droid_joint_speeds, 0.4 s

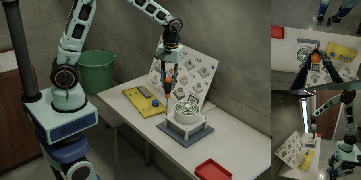R joints 28 17 8 110 -3 53 -41, 438 -158 252, 1 0 -100, -38 92 0, 32. Torso joints 444. Base. Camera -381 -992 955, 51 67 -54, 80 -61 0

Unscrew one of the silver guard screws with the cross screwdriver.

[0.24, 0.01, 0.28, -0.01, -0.10, 0.03, -1.71, 1.00, 0.000, 0.000, 0.000, 0.000]
